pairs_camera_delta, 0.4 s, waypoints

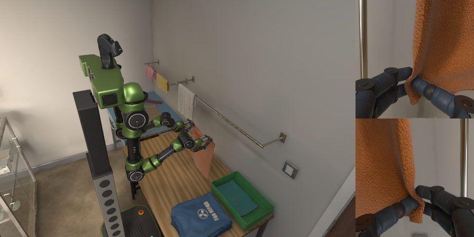R 212 151 1406, 81 -16 57, 16 -87 -47, 0, tips 0 -5 140, 12 9 145, -12 9 145. L 109 52 1563, 91 -6 41, -16 87 47, 0, tips 0 4 139, 12 -10 144, -12 -9 144. Base. Camera 1349, 3 -84 -54

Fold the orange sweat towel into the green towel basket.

R: position x=+7 y=-2 z=-6 rotation rx=+0.2 ry=+0.3 rz=-0.3 thumb thumb_x=+0 thumb_y=+21 thumb_z=-13 index index_x=+0 index_y=-21 index_z=-12 middle middle_x=+0 middle_y=-22 middle_z=-11 | L: position x=+7 y=-3 z=-7 rotation rx=+0.3 ry=+0.5 rz=-0.3 thumb thumb_x=+0 thumb_y=-19 thumb_z=-12 index index_x=+0 index_y=+20 index_z=-10 middle middle_x=+0 middle_y=+20 middle_z=-10 | base forward=+0 left=+0 turn_left=+0.0
